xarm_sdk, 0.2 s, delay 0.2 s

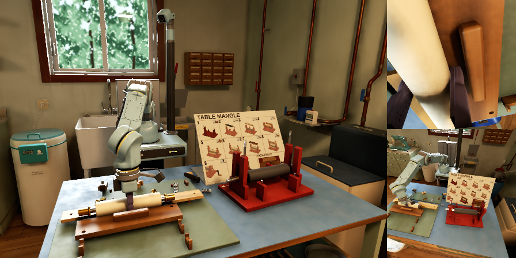R 751 -155 56, 10 1 -99, 99 0 10, 43. Base. Camera 1431 -208 454, -91 33 -23, 34 94 1
arm.set_servo_cartesian([751.5, -155.1, 56.1, 174.2, -0.6, 89.8])
arm.set_gripper_position(511)
base.move(0.0, 0.0, 0.0)

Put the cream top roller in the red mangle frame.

arm.set_servo_cartesian([751.9, -154.9, 104.3, 174.3, -0.5, 89.8])
arm.set_gripper_position(399)
